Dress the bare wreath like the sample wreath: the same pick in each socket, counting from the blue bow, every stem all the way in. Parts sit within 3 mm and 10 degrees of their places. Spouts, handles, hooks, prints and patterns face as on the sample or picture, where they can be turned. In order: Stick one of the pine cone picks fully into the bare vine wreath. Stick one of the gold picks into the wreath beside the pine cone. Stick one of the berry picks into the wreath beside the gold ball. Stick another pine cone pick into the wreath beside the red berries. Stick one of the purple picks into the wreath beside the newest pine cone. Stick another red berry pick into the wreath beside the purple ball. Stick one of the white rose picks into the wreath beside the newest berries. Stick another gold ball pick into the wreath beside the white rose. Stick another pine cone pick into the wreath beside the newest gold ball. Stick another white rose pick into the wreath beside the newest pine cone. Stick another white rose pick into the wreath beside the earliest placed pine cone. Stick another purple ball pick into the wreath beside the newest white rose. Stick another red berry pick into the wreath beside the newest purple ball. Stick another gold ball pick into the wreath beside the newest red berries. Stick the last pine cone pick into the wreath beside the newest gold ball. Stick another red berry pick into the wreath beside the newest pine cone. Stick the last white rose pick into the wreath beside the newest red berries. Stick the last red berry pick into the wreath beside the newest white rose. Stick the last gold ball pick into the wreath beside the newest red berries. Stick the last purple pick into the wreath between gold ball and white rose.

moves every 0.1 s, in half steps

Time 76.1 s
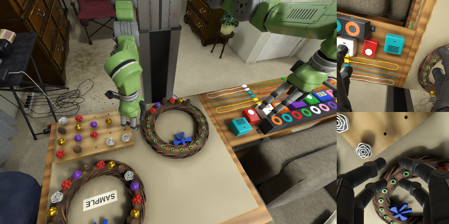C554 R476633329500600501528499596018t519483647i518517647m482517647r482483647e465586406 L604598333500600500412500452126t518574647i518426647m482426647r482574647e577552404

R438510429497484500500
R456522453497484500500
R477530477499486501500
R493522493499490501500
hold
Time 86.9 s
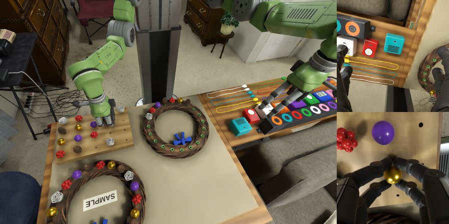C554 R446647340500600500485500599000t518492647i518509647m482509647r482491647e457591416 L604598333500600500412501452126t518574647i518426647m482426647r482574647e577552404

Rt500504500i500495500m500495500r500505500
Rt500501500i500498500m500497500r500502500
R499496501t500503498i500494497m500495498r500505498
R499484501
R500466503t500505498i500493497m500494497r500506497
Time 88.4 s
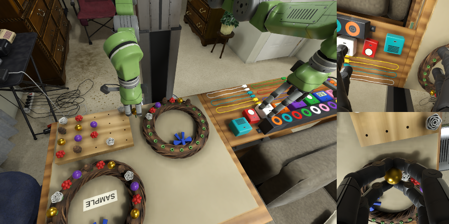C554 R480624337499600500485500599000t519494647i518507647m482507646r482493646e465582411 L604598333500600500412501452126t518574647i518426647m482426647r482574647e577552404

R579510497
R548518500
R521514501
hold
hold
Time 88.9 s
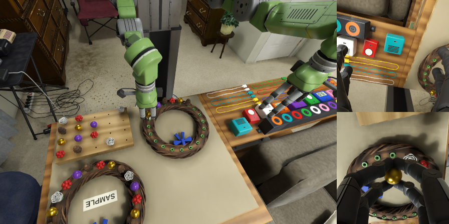C554 R490627337500600500485500599000t519494647i518507647m482507646r482493646e468584408 L604598333500600500412500452126t518574647i518426647m482426647r482574647e577552404

hold
R499518501
R497536500i500494498
R499548501m500496499r500504499
R499548501t500503499i500495498
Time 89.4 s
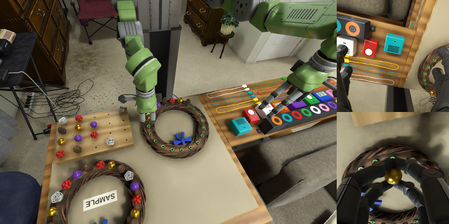C554 R489635336500600500485499599000t519494647i518507647m482507647r482493646e468587409 L604598333500600500412500452126t518574647i518426647m482426647r482574647e577552404

R499538501
R497524503
R500512503m500497498
R500506503r500504498
R499502501t500500499i500499499m500500499r500500499
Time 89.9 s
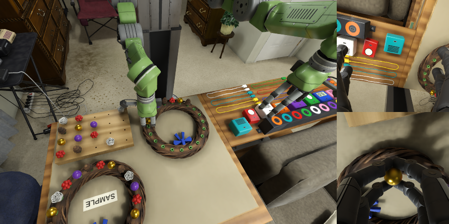C554 R489640337500600500485500599000t519494647i518507647m482507646r482494646e468590410 L604598333500600500412500452126t518574647i518426647m482426647r482574647e577552404

R499500501t500495500i500504500m500505500r500495500
Rt500491500i500508500m500508500r500491500
Rt500492500i500508500
hold
hold
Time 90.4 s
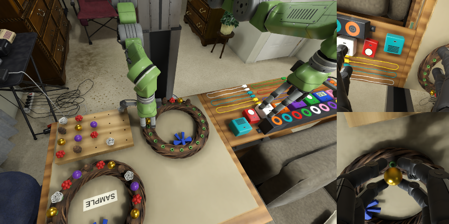C554 R489640336500600500485500599014t519485647i518515647m482515646r482485646e468590410 L604598333500600500412500452126t518574647i518426647m482426647r482574647e577552404

hold
Rm500501500
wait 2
R499480501
R501462501t500503500i500497500m500498500r500502500
R513458504t500505500i500495500m500496500r500504500
R525466508i500495500m500496500r500504500
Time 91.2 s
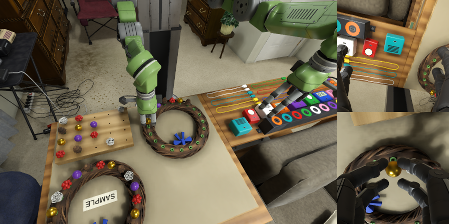C554 R490634337500600500485500599010t519487647i518514647m482514646r482486646e468588409 L604598333500600500412500452126t518574647i518426647m482426647r482574647e577552404

R523482508t500505500i500495500m500496500r500504500
R513498504t500505500i500495500m500495500r500504500
R504510501t500505500i500495500r500504500
R499516501t500504500i500495500m500495500r500505500
R497520500t500503500m500495500r500505500
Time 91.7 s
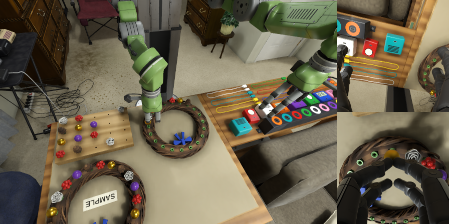C554 R494634337500600500485500599000t519493647i518508647m482508646r482492646e469587409 L604598333500600500412500452126t518574647i518426647m482426647r482574647e577552404

R497524503t500502499i500496498m500498499r500502499
R499526504t500507497i500491496m500493497r500507497
R499528501t500510495i500485493m500488494r500512494
R499524501t500511495i500484493m500487494r500513494
R497520503
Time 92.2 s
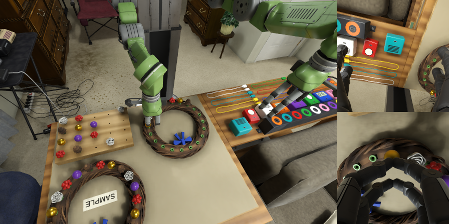C554 R494639337500600500485500599000t519495646i518506646m482506646r482494646e469589409 L604598333500600500412500452126t518574647i518426647m482426647r482574647e577552404

hold
hold
hold
hold
R497496503
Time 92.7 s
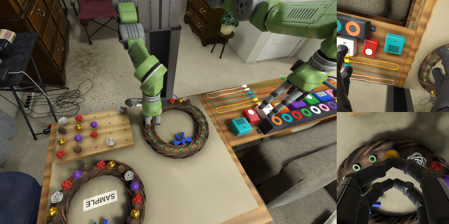C554 R494639337499600500485500599000t519495646i518506647m482506646r482494646e469590409 L604598333500600500412500452126t518574647i518426647m482426647r482574647e577552404

R493480501
R470464490500496497500t500505497i500491495m500493496r500507496
R446460480499492499500t500496499i500502498m500503499r500498499
R422474470500488500500t500490500i500509500m500509501r500491501
R409490463500488500500i500510500m500509501r500491501
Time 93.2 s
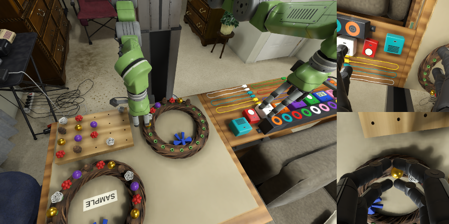C554 R481633332500600500479500598005t519489646i518510646m482510646r482490646e467586407 L604598333500600500412500452126t518574647i518426647m482426647r482574647e577552404

R404496458500490500500i500508501
R402500459500490500500
R402498459499490501500
R404498461499490501500
R402498459499488501500
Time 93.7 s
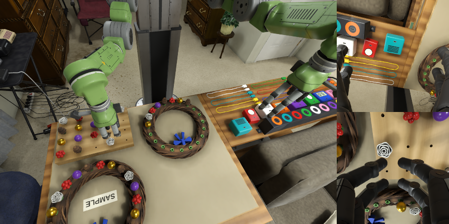C554 R456633320501600500470500595014t519485646i518515646m482515647r482485647e459583398 L604598333500600500412500452126t518574647i518426647m482426647r482574647e577552404

R404498461499488501500
R404498461499490501500
R405498459499490501500
R408504462499490501500
R418512466499490501500
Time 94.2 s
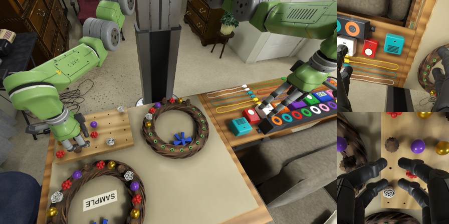C554 R430634309501600501460500592014t519485646i518515646m482515647r482485647e449576385 L604598333500600500412500452126t518574647i518426647m482426647r482574647e577552404

R445524479499490501500
R473528490497490503500
R494520500
hold
hold
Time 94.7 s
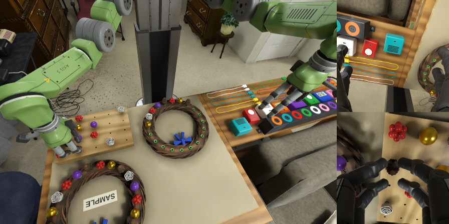C554 R425638307500600500456500590014t519485646i518515646m482515647r482485647e445575382 L604598333500600500412501452126t518574647i518426647m482426647r482574647e577552404

R503498503
hold
hold
hold
R503498503
hold
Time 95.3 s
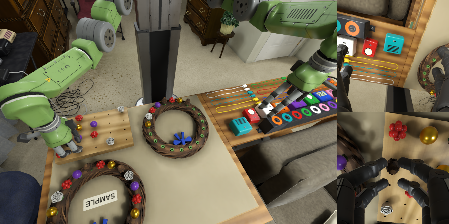C554 R425639307500600500456500590014t519485646i518515646m482515647r482485647e445575382 L604598333501600500412501452126t518574647i518426647m482426647r482574647e577552404

hold
hold
R501512501
R501526501e499496493
R501528504
R501524504t500503500i500498500m500497500r500503500
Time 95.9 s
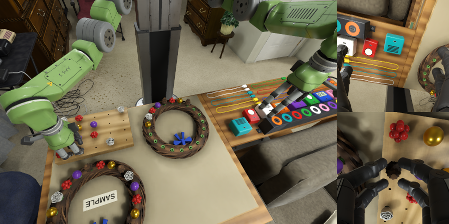C554 R425643306500600500456500590014t519485646i518515646m482515647r482485647e445575381 L604597333501600500412501452126t518574647i518426647m482426647r482574647e577551404

R501516504t500505500i500496500m500495500r500505500
R500506503m500495500r500505500
Rt500505500i500496500m500495500r500505500
R501498501t500505500i500496500m500495500r500505500
Rt500505500i500496500m500495500r500505500
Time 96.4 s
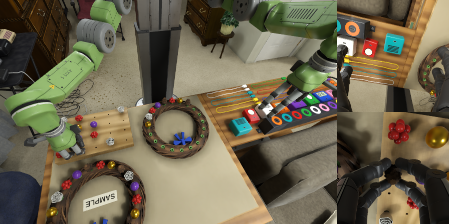C554 R425646307500600500456500590003t519491647i518511646m482509647r482491647e445576381 L604598333500600500412501452126t518574647i518426647m482426647r482574647e577551404

Rt500499500i500495500m500499500r500505500
Rt500501499i500499499m500497499r500502499
R500496503t500505498i500494497m500492497r500507497
R500482503m500492496r500507496
R500466503
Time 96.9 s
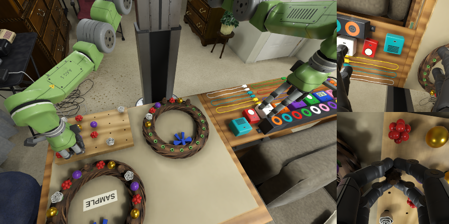C554 R425644306500600500456500590000t519494646i518508646m482507647r482493647e445576381 L604598333500600500412501452126t518574647i518426647m482426647r482574647e577551404

R501446504i500495498
R506430506i500494498m500493497
R524418510
R548420517
R578446527
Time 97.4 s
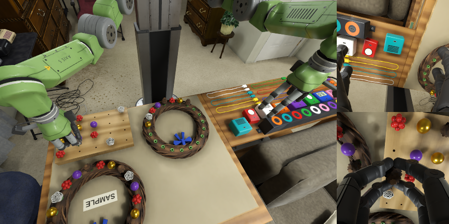C554 R430627308500600499456501590000t519494646i518508646m482507646r482493646e448572384 L603598333501600500412501452126t518574647i518426647m482426647r482574647e577551404

R600478532
R612496535
R612498535
R610500537
R610500537
